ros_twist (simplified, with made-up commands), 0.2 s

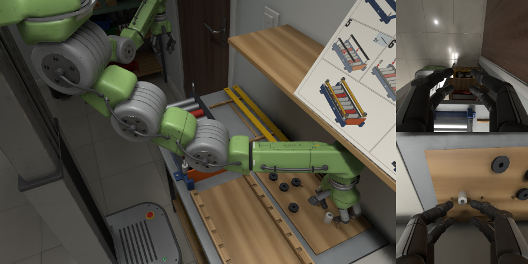R 621 -481 67, 23 0 -97, 0 100 0, 31, tips 18 -23 147, 18 23 147, -18 23 147, -18 -23 146. L 433 492 151, 0 0 -100, 100 -1 0, 31, tips 18 23 147, 18 -23 147, -18 -23 147, -18 23 147. Base. Camera 118 -758 799, 25 69 -68, 92 -39 -5

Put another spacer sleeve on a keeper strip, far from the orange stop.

right_twist: {linear: {x: 0.003, y: 0.006, z: -0.024}, angular: {x: 0.00, y: 0.00, z: -0.04}}
right_gripper: {position: 0.031}
right_thumb: {thumb_x: 0.000, thumb_y: 0.000, thumb_z: 0.000}
right_index: {index_x: 0.000, index_y: 0.000, index_z: 0.000}
right_middle: {middle_x: 0.000, middle_y: 0.000, middle_z: 0.000}
right_ring: {ring_x: 0.000, ring_y: 0.000, ring_z: 0.000}
left_twist: {linear: {x: 0.000, y: 0.000, z: 0.000}, angular: {x: 0.00, y: 0.00, z: 0.00}}
left_gripper: {position: 0.031}
left_thumb: {thumb_x: 0.000, thumb_y: 0.000, thumb_z: 0.000}
left_index: {index_x: 0.000, index_y: 0.000, index_z: 0.000}
left_middle: {middle_x: 0.000, middle_y: 0.000, middle_z: 0.000}
left_ring: {ring_x: 0.000, ring_y: 0.000, ring_z: 0.000}
cmd_vel: {linear: {x: 0.000, y: 0.000}, angular: {z: 0.00}}
